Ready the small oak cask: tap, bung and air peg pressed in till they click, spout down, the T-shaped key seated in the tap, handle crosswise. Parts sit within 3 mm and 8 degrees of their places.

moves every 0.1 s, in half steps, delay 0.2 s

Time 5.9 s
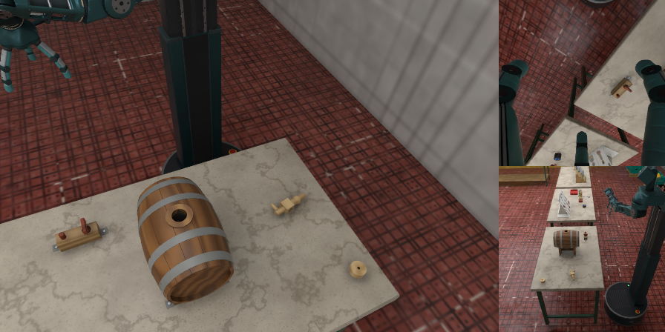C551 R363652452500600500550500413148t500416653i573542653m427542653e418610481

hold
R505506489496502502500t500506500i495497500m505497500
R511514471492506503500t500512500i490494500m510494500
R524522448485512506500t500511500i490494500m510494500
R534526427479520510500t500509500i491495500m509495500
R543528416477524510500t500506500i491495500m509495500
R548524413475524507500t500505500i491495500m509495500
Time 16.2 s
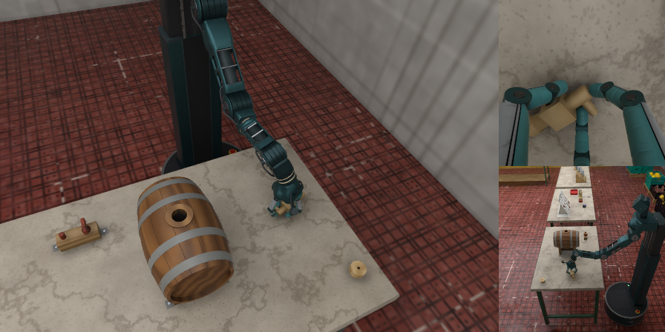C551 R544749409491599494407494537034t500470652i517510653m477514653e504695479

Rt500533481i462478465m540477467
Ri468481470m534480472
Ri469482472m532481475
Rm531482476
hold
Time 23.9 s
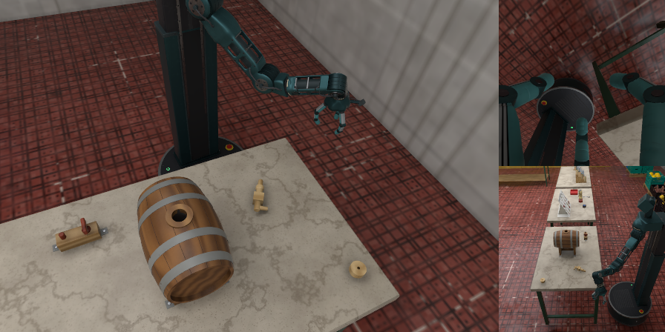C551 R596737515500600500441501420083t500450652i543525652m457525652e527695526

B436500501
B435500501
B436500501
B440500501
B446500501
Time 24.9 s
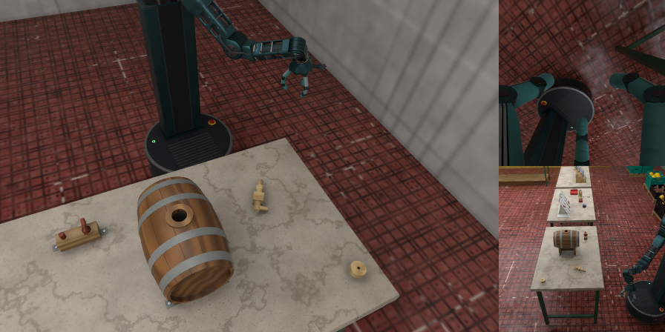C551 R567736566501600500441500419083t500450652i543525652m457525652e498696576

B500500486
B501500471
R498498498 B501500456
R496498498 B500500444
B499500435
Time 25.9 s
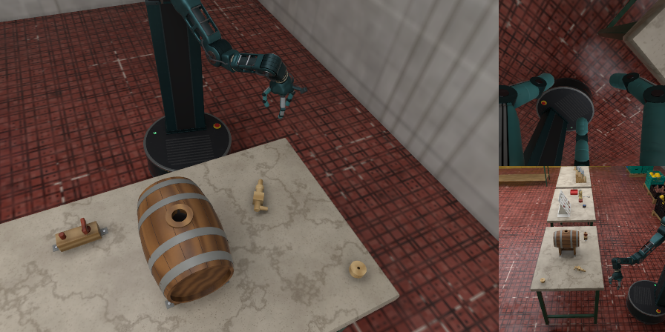C551 R542737523501600500417500444083t500450652i543525652m457525652e480695556

B500500457
B500500471
R503500501 B500500486
R503500503 B504500496
B512500500
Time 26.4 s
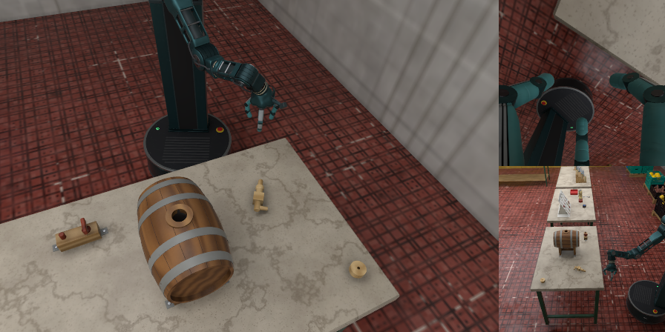C551 R526737508501600500410501456083t500450652i543525652m457525652e470696550

B522500500
B532500500
B541500499
B549500498
B556500497
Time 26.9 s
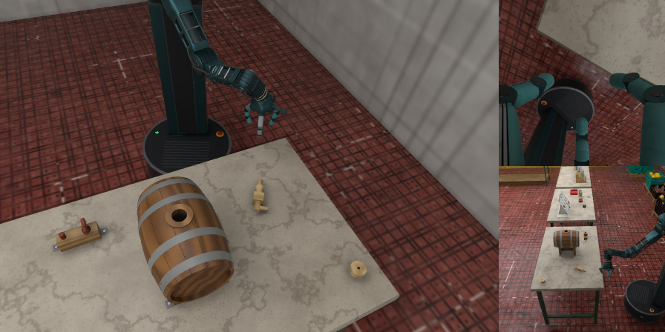C551 R527736494501600500410500456083t500450652i543525652m457525652e471696536

B561500497
B565500497
B567500497
B567500497
B565500497
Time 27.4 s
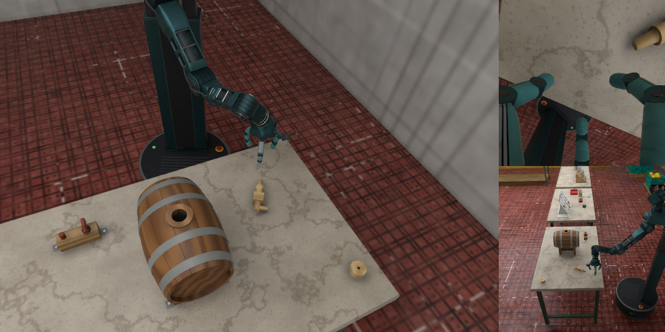C551 R527737460501600500410500457083t500450652i543525652m457525652e471696502

B562500497
B557500497
B551500498
B543500499
B535500499
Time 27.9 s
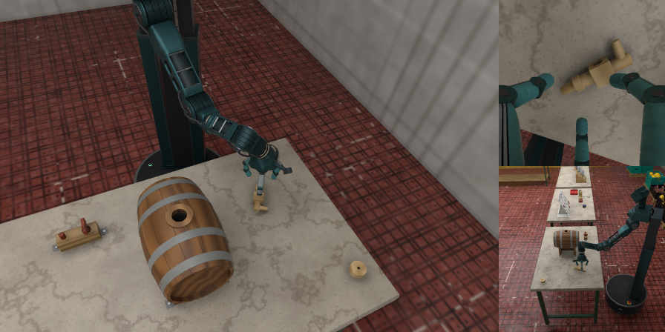C551 R527737423501600500409501458083t500450652i543525652m457525652e471696469

B525500499
B515500499
hold
hold
hold
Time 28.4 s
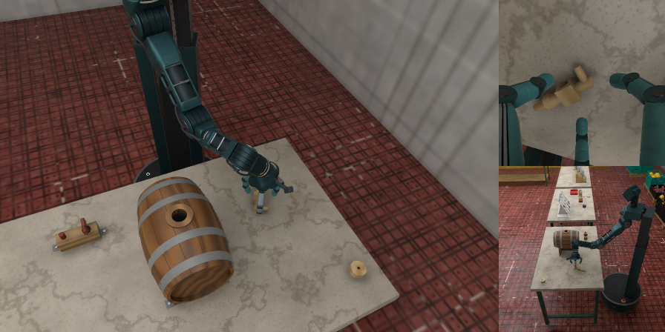C551 R527737413501600500409501458083t500450652i543525652m457525652e471696457

hold
hold
hold
hold
hold
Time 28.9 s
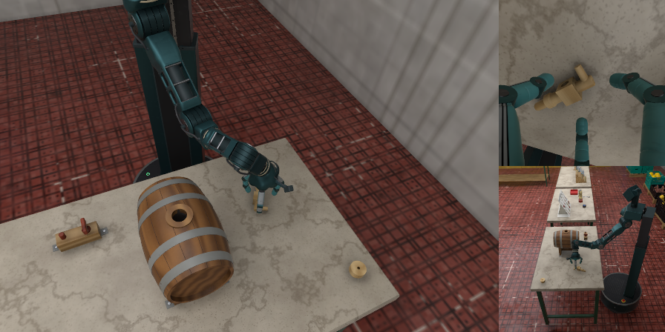C551 R527737414501600500409500458083t500450652i543525652m457525652e471696457

R496514500t500504500i497498500m503498500
R490530498500502500500t500505500i496498500m504498500
R488542496t500505500i496498500m504498500
R492546497500502500500t500505500i496498500m504498500
R496540500t500505500i496498500m504498500
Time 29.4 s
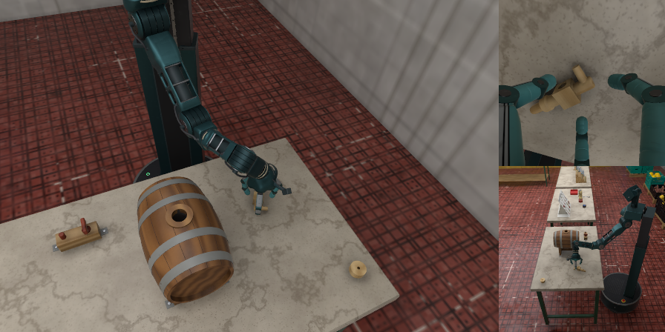C551 R525742414500600500409500459075t500454652i540523652m460523652e470697458

R498530501t500505500i496498500m504498500
R500516500t500505500i496498500m504498500
Rt500505500i496497500m504498500
Rt500505500i496497500m504498500
Rt500505500i496497500m504497500
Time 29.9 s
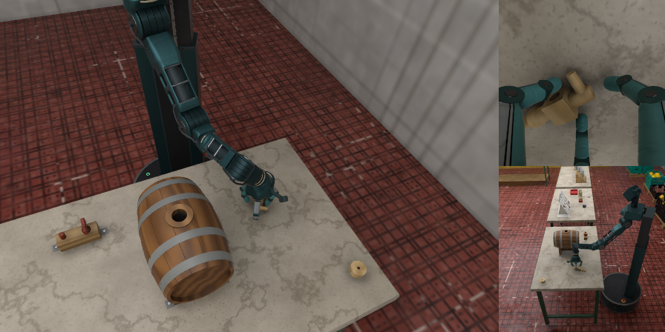C551 R525749413500600500409500459060t500463652i534520653m466520652e469698459

Rt500505500i496497500m504497500
Rt500505500i496497500m504498500
R500500500t500505500i496497500m504498500
Rt500505500i496497500m504498500
Rt500505500i496497500m504498500
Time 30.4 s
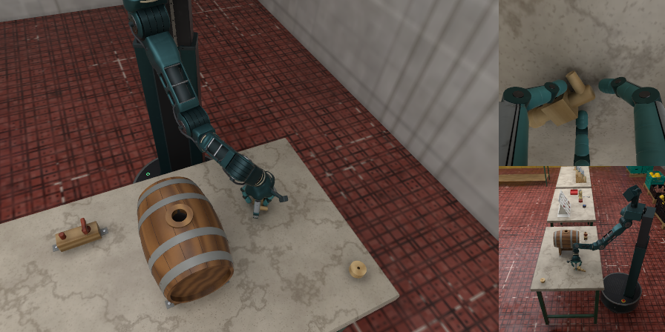C551 R525749413500600500409500459047t500470652i528516652m471517652e469698459

Rt500505500i496497500m504498500
Rt500499500i496497500m501500500
Rt500499500i496497500
Ri496497500
Ri495497500
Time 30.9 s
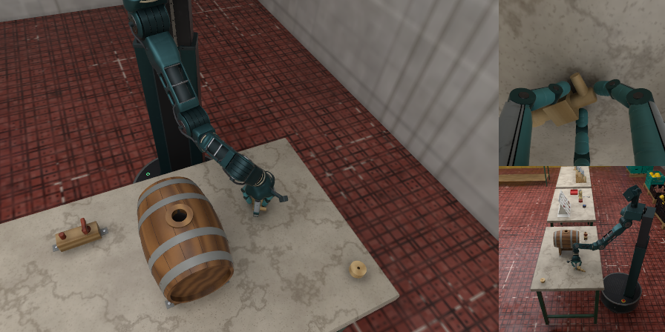C551 R525749413500600500409500459040t500472653i523513653m473515653e469698459

Rt500511496i488493494m514492495
Rt500519492i480489488m523487489
Rt500519492i480489488m523487489
Ri483490490m517490491
Rt500518492i480488488m520489489
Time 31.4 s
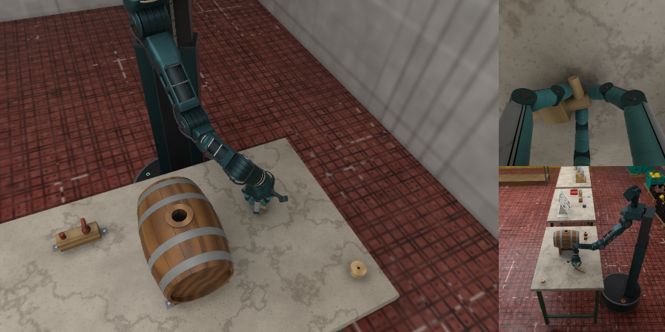C551 R525749414500600500409500459023t500478651i515508649m482511650e469698459

Rt500520489i476486483m524487485
R500496500t500521489i475485482m525486484
R500480500t500522489i474485482m525486484
R500460500t500522488i474484481m526485483
R500444500t500523487m527485482
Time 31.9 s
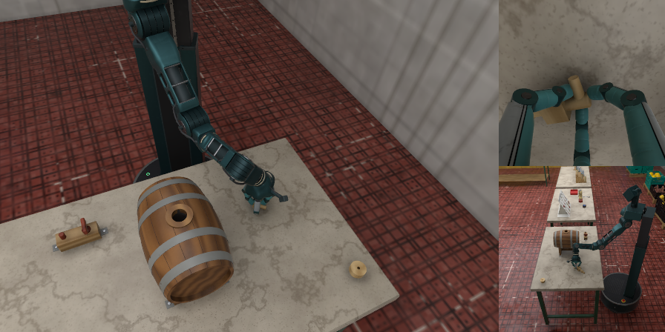C551 R525747413500600500409500459022t500480650i514508649m482510650e469698459

R503438501i473484480m527485481
R510444504496492491500t500524486i472483479m528485480
R519456505490484480500i471483478m529484480
R519472505486480476500t500525486i471482478m529484479
R518482506484478472500t500526485i470482477m530484478
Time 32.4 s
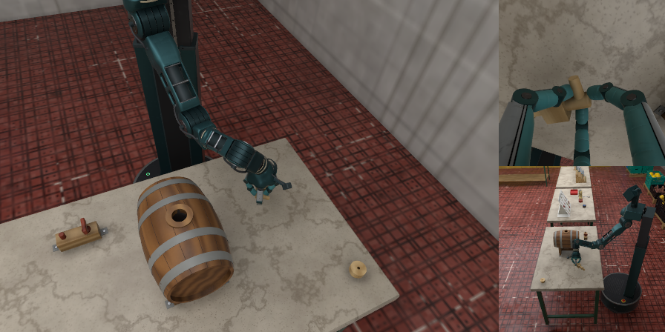C551 R527733414508600496411505454021t500480650i514508649m483510650e469698458

R514490507484476472500i470482476m531483477
R510494504482478473500t500529482i467480472m534482473
R506494504481478471500m534482473
R502494504480478472500i467480473m534482474
R497494503478480472500i467480473m534482474
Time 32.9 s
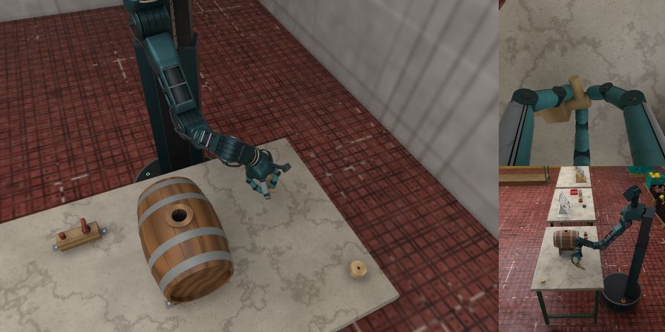C551 R532729415536592484427518434021t500480650i514508649m483510649e463704463

R494496502476482473500i467480473m534482474
R490494502476482473500i468480473m534482474
R485494500475484476500i468480473m534482474
R480494499475486476500i468480473m534482474
R478492500472486475500i468480473m534482474
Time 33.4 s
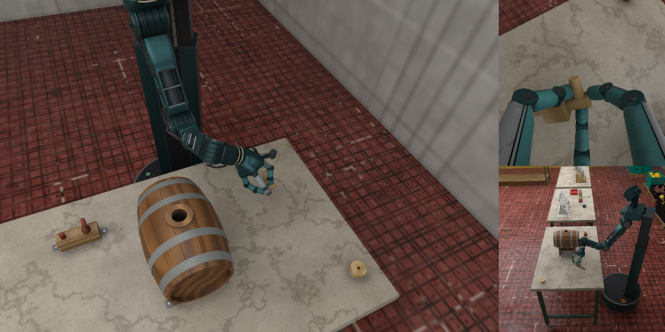C551 R530727415563573472445516418021t500480650i514508649m483510650e454711469

R475490502470488475500i468480473m534483474
R470490501469488476500i468480473m534483473
R468488500467490479500t501529482i468480473m534483473
R465488499467492479500t501529482i468480473m534483473
R463488500466492480500t501529482i468480473m534483473
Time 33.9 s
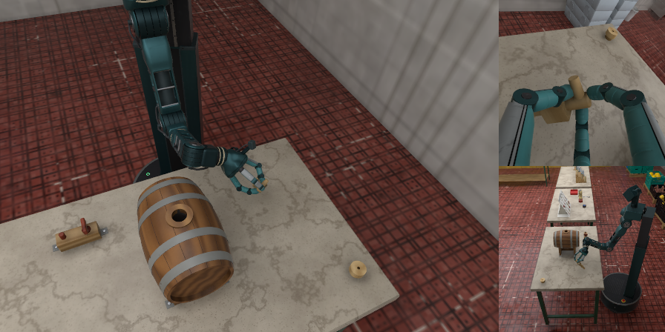C551 R523724415579549464456503410021t500480650i514508649m483510649e445717478

R461488501465494482500t501529482i468480473m534483473
R460488502465494482500t501529482i468480473m534483473
R458488502465494482500t501529482i468480473m534483473
R457488505463496485500t501529482i468480473m534483473
R457488505462498487500t501529482i468480473m534483473
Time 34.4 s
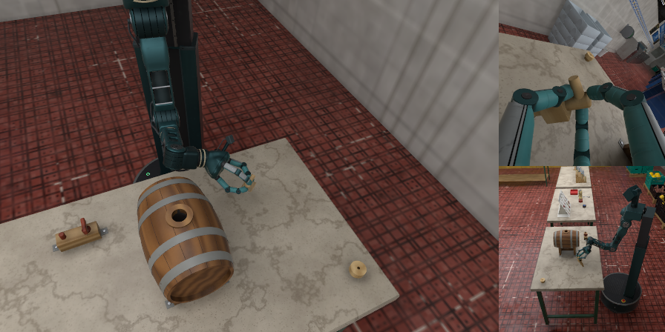C551 R513720415588521457461480410021t500480650i514508649m483510649e438720486

R456488508461498488500t501529482i468480473m534483473
R456490508461498488500t501529482i468480473m534483474
R456490508461498490500t501529482i468479473m534483474
R456492509462498492500t501529482i468479473m534483474
R457494511460498493500t501529482i468479473m534483474
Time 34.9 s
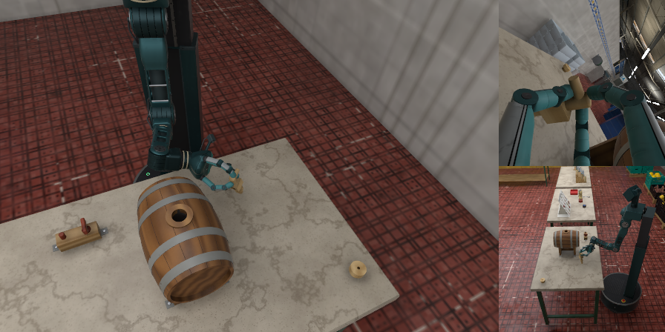C551 R500716417590494456459453422021t500480650i514508649m483510649e434722493

R457494511460498493500t501529482i468479473m534483474
R459496510459498495500t501529482i468479473m534484474
R460498512460498497500t501529482i468479473m534484474
R460500512460498497500t501529482i468479473m534484474
R460500512460498497500t501529482i468479473m534484474
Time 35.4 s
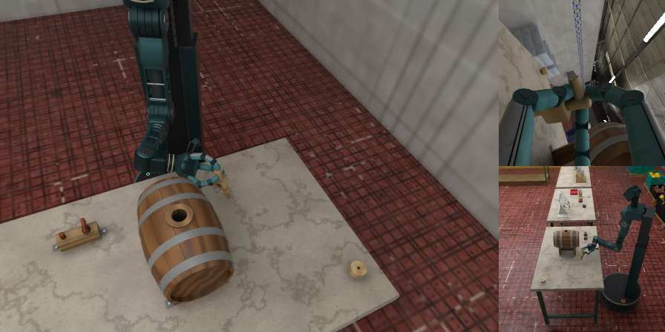C551 R489714421590474465457430443021t500480650i514508649m483510649e432723497

R462502513459498500500t501529482i468479473m534484474
R462504513460498502500t501529482i468479473m534484474
R461506512460496503500t501529482i468479473m534484474
R463506509460496503500t501529482i468479473m534484474
R463508509460494503500t501529482i468479473m534484474
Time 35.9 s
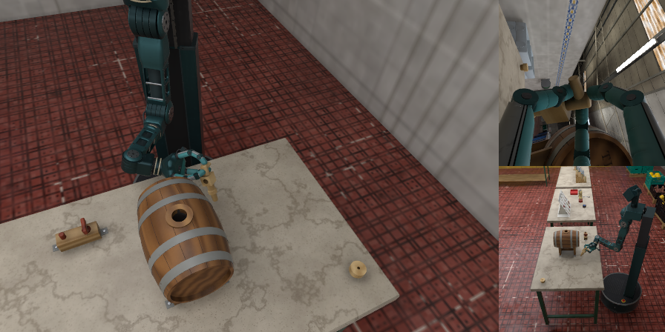C551 R478715424591463480459413473021t500480650i514508649m483510649e430723496

R464510508460494503500t501529482i468479473m534484474
R464510506461494505500t501529482i468479473m534484474
R463512504462494507500t501529482i468479473m534484474
R460512502460492508500t501529482i468479473m534484474
R461512499460490508500t501529482i468479473m534484474
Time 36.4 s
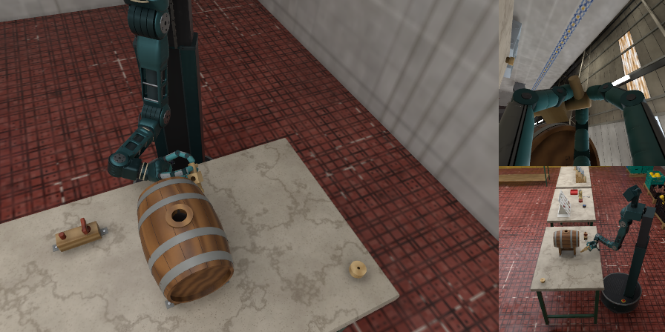C551 R467717427593463499463407504021t500480650i514508649m483510649e427722491

R460512497463490509500t501529481i468479472m534484474
R458510493463490509500t501529481i468479472m534484474
R459510491461490510500t501529482i468479472m534484474
R458508487461490512500t501529482i467479472m534485474
R458506483464488513500t501529482i467478472m534485474
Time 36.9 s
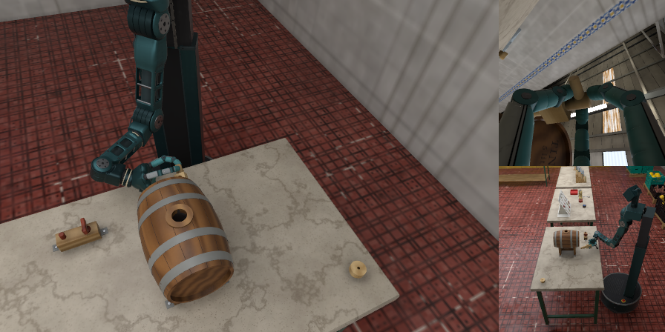C551 R456721426595474520469412535021t500480650i514508649m483510649e422719482

R459502478464488513500t501529482i467478472m534485474
R461500473466488512500t501529482i467478472m534485474
R464496471470488510500t501529482i467478472m534485474
R474496474476490510500t501529482i467478472m534485474
R485496480483494507500t501529482i467478472m534485474
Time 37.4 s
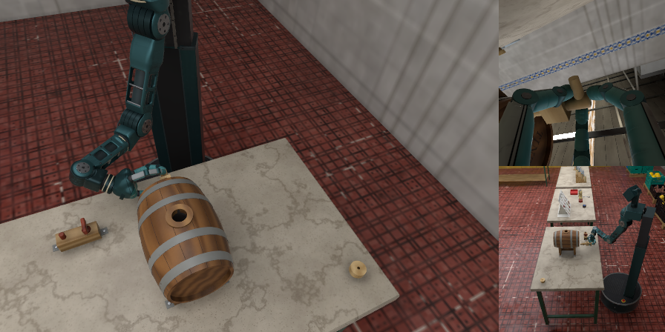C551 R445722420593494536472424559021t500480650i514508649m483510649e415713470

R495496489t501529482i467478472m534485474
Rt501529482i467478472m534485474
Rt501529482i467478472m534485475
Rt501529482i467478472m534485475
Rt501529482i467478472m534485475
R503498497499504498500t501529482i467478472m534485475
R506498493498506494500t501529482i467478472m534485475
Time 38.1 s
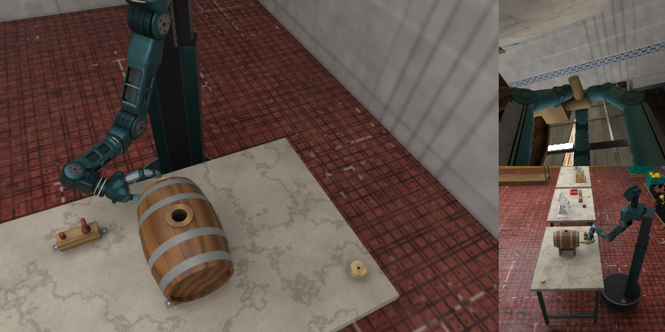C551 R443722418592499539473428564021t500480650i514508649m483510650e413710466

R506500493t501529482i467478472m534485475
R506500493499502498500t501529482i467478472m534485475
R506500493t501529482i467478472m534485475
R504500494t501529482i467478472m534486475
R503500492t501529482i467478472m534486475
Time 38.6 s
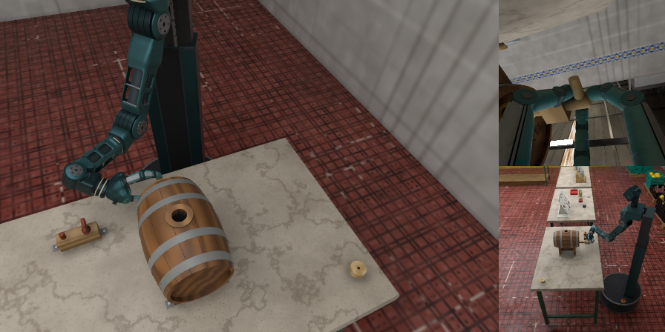C551 R444721416593497536473429565021t500480650i514508649m483510650e414711467

R504498490t501529482i467478472m534486475
R506498489t501529482i467478472m534486475
R506500489t501529482i467478472m534486475
Rt501529482i467478471m534486475
Rt501529482i467478471m534486475
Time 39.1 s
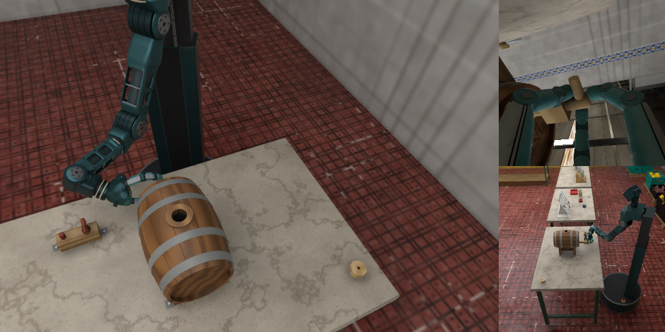C551 R446721413593497536473429565021t500480650i514508649m483510649e414710464

Rt501529482i467478471m534486475
Rt501529482i467478471m534486475
R501500497t501529482i467478472m534486475
R503500492t501529482i467478472m534486475
R505500487t501529482i467478471m534486475
R507498486t501529482i467477471m534486475
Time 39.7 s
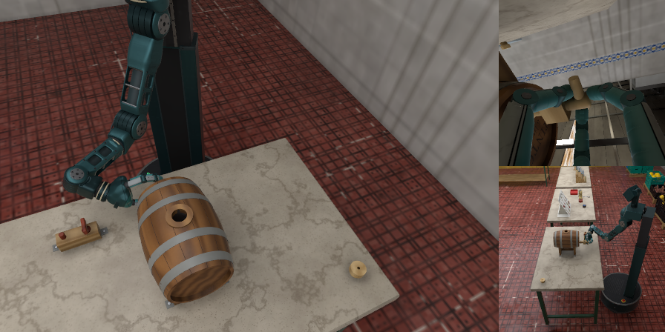C551 R446722412593497536473429565021t500480650i514508649m483510649e414709464

R507498486t501529482i467478472m534486475
R507500486t501529482i467478472m534486475
R506500489t501529482i467478472m534486475
R504500490t501529482i467477472m534487475
R505498487t502528482i468478473m534487475
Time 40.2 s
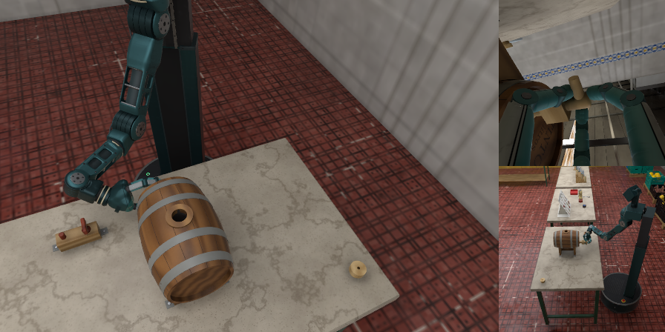C551 R448722409593497536473429565021t500480650i514508649m483510649e414707461

R508498484t502528482i468478473m534487475
R508500482t502528482i468478473m534487475
Rt500528483i466481472m533481473
hold
R504500490
